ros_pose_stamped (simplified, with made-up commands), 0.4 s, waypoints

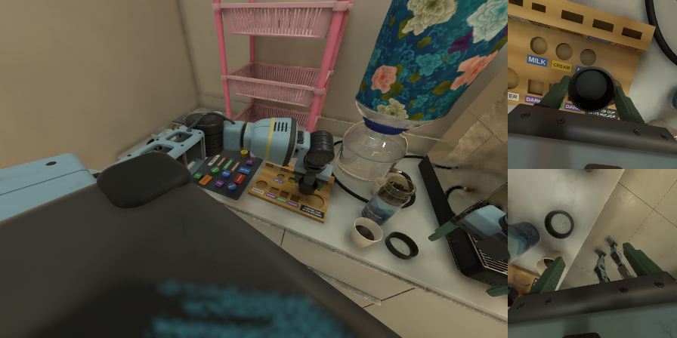R 450 -216 162, 0 0 -100, -56 -83 0, 100. L 530 157 79, 27 7 -96, 21 -98 -1, 73. Base. Head 39 43. Camera 72 52 549, 57 45 -68, 62 -78 0
right_pose: {position: {x: 0.4497, y: -0.2158, z: 0.1615}, orientation: {x: -0.956, y: 0.293, z: 0.001, w: 0.000}}
right_gripper: {position: 0.1000}
left_pose: {position: {x: 0.5296, y: 0.1575, z: 0.0786}, orientation: {x: -0.985, y: -0.106, z: -0.137, w: 0.019}}
left_gripper: {position: 0.0735}
base: {forward: 0.0000, left: 0.0000, turn_left: 0.000}
head: {pan: 0.672, tilt: 0.753}

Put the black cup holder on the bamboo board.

right_pose: {position: {x: 0.4498, y: -0.2158, z: 0.1614}, orientation: {x: -0.956, y: 0.294, z: 0.000, w: 0.001}}
left_pose: {position: {x: 0.5278, y: 0.1190, z: 0.0638}, orientation: {x: -0.985, y: -0.103, z: -0.135, w: 0.016}}
left_gripper: {position: 0.0710}
